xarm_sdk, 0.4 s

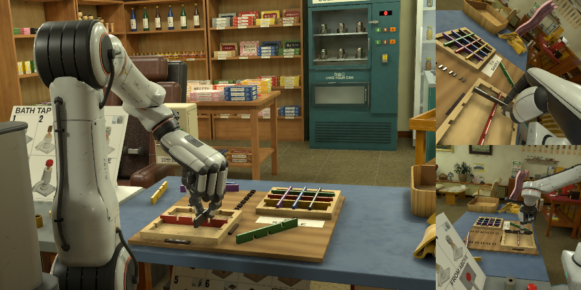R 469 21 67, -1 1 -100, 8 -100 -1, 0, tips 21 53 176, 23 77 178, 9 63 92, -15 59 81, -31 58 74. Base. Camera -547 -558 464, 86 46 -21, 46 -89 -5
arm.set_servo_cartesian([469.1, 21.1, 67.5, -179.2, 0.4, 4.8])
arm.set_gripper_position(0)
arm.move_thumb(21.0, 52.9, 176.5)
arm.move_index(23.1, 76.9, 178.0)
arm.move_middle(9.1, 63.5, 92.2)
arm.move_ring(-14.5, 59.5, 81.4)
arm.move_little(-31.2, 58.4, 74.0)
base.move(0.0, 0.0, 0.0)

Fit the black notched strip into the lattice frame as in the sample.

arm.set_servo_cartesian([468.0, 21.5, 56.5, -174.3, -0.4, 4.8])
arm.move_thumb(21.4, 58.2, 174.2)
arm.move_index(23.8, 70.8, 176.0)
arm.move_middle(9.1, 63.4, 91.9)
arm.move_ring(-14.8, 59.8, 81.1)
arm.move_little(-30.3, 58.4, 74.6)
base.move(-0.3, 0.0, 0.0)
